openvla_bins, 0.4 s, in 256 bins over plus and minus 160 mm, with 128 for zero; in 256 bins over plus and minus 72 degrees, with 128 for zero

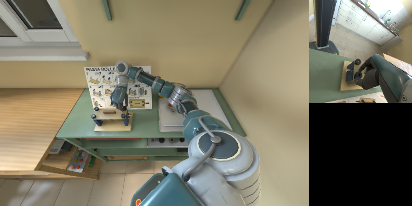R -178 25 616, 2 63 77, -40 71 -57, 10, tips 15 30 125, 15 66 126, 7 44 74, -10 40 66, -21 39 59. Base. Head -39 50. Camera 618, 0 -64 -77

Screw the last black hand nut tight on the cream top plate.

129 130 128 130 178 189 0 129 139 125 130 116 125 128 128 125 128 128 124 128 128 126 128 128 128 128 128
